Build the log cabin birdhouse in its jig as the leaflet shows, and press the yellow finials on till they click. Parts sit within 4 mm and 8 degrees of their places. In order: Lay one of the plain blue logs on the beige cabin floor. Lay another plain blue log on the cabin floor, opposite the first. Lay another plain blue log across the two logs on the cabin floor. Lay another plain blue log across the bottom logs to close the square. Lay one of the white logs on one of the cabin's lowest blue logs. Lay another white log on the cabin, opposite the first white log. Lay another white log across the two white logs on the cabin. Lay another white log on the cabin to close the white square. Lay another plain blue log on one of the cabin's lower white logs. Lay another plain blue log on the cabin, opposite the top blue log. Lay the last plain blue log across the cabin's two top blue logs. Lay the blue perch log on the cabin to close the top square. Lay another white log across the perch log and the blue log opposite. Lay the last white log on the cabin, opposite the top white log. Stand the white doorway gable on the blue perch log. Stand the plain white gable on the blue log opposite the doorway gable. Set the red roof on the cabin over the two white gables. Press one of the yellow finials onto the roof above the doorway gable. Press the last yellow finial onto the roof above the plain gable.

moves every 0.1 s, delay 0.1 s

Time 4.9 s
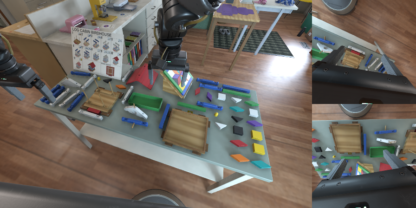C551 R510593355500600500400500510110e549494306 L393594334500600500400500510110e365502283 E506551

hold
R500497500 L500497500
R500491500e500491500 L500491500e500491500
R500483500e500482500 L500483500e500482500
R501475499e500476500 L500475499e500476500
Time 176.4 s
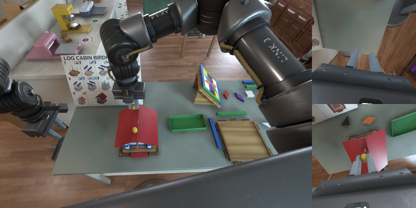C554 R476620336500600500600500500018e533528342 L407626309500600500500500400032e360532280 E488554

hold
hold
R503504505
R505508508
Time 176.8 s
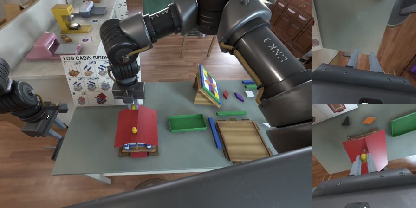C554 R476620336500600500600500500018e533528342 L407626309500600500500500400032e360532280 E488554

R505511507
R503511503
R501511501
R500511500
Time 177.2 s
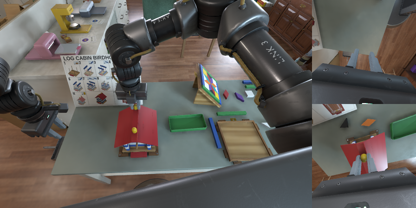C554 R477624338500600500600500500018e534531343 L407626309500600500500500400032e360532280 E488554

R500513499
R500511500
R500510500
hold
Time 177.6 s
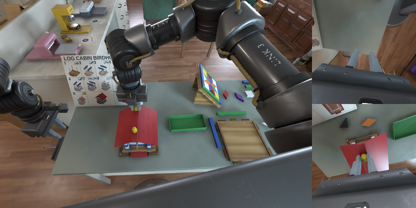C554 R477627339500600501600500500018e533533344 L407626310500600500500500400032e360533280 E488554

R500508500
hold
L500500501
R500507500
R500504500
R500501500
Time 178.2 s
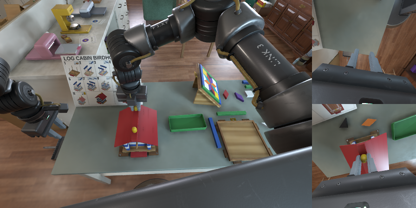C554 R477627339500600501600500500018e533534344 L407626310500600500500500400032e360532280 E488554

R500498500
R500496500e499493498
R500496500e499492498
Re500496499
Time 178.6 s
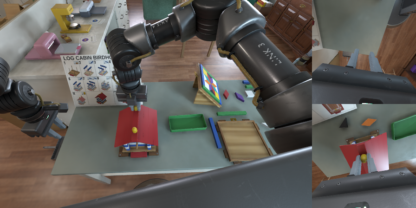C554 R478627338500600500600500500018e533533343 L407626309500600500500500400032e360532280 E488554

hold
hold
hold
R500501500
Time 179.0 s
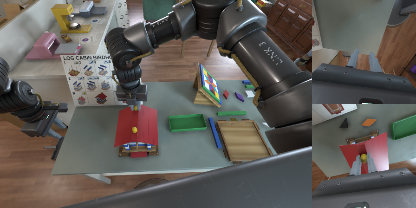C554 R477626338500600500600500500018e533532343 L407626309500600500500500400032e360532280 E488554

R500502500500500500513
R500502500
hold
hold
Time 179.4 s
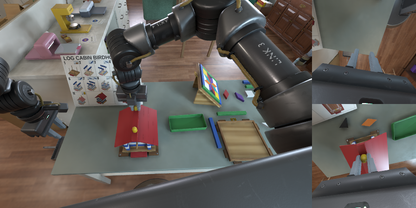C554 R477627339500600500600500500025e533532343 L407626309500600500500500400032e360532280 E488554

hold
hold
R501498499
R501486499
R503474500
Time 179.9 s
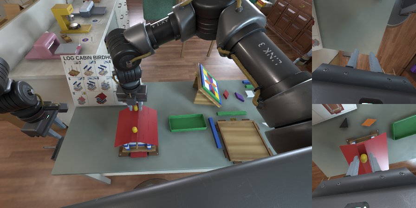C554 R478626338500600500600500500031e533532343 L407626309500600500500500400032e360532280 E488554

R515469499
R530473498
R544482497
R551492497
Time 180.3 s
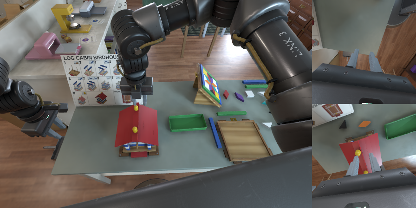C554 R485615338500600501600500500031e541525344 L407626309500600500500500400032e360532280 E488554

R554498497
R554499496e550495502
R553499495
R552499496
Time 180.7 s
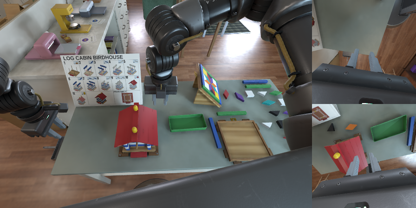C554 R506614337500600501600500500031e560522345 L407626309500600500500500400032e360532280 E488554

R545499497
R535499498
R520499498
R507500499
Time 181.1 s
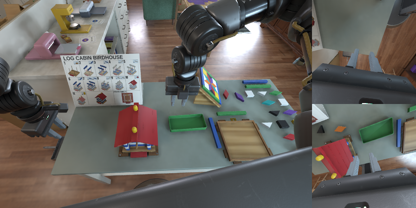C554 R523614336499600500600501500031e578522344 L407626309500600500500500400032e359532280 E488554

hold
hold
hold
hold
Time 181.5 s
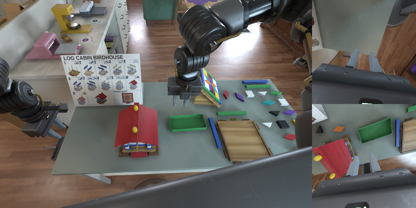C554 R524614336500600500600500500031e580522344 L407626309500600500500500400032e360532280 E488554

hold
hold
hold
hold
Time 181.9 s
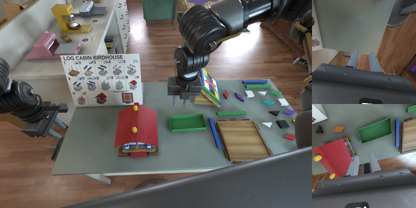C554 R524614336500600500600500500031e580522344 L407626309500600500500500400032e360532280 E488554

hold
hold
hold
hold
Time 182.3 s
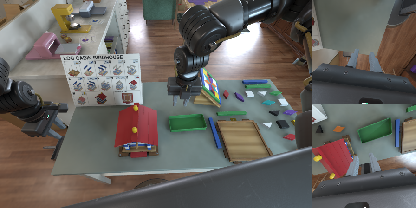C554 R524614336500600500600500500031e580522344 L407626309500600500500500400032e360532280 E488554

hold
hold
hold
hold
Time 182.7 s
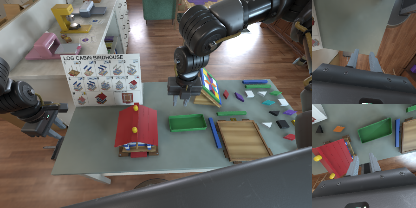C554 R524614336500600500600500500031e580522344 L407626309500600500500500400032e360532280 E488554

done
